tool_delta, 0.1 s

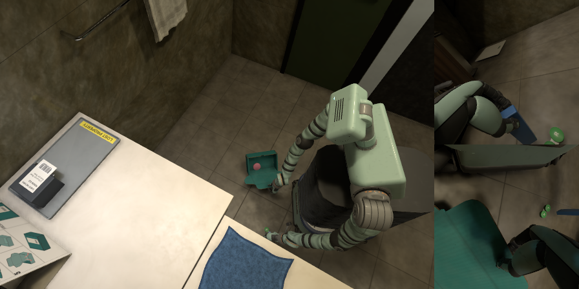R 308 1604 581, -40 73 55, 12 64 -76, 0, tips 12 35 104, 17 44 105, 5 45 105. L 276 1594 272, 0 96 28, 100 -2 7, 10, tips 12 -27 104, 18 -49 105, 3 -50 105. Base. Camera 1757, -2 87 49, 100 2 0

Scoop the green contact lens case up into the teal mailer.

R500500500500500500500t500502499i500498499m500500500 L503498510498498499490t502478491i499514494m501507497 B500500500
